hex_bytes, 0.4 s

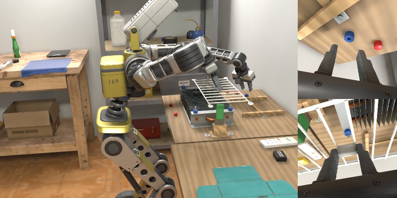R 286 463 1336, 44 90 3, -6 0 100, 34. L 518 604 1683, 34 88 34, -70 0 71, 37. Base. Camera 654, -2 36 93, 100 5 0

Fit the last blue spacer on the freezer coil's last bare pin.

800800800800800800C7A86B7FD8C1800800800AAC800800800
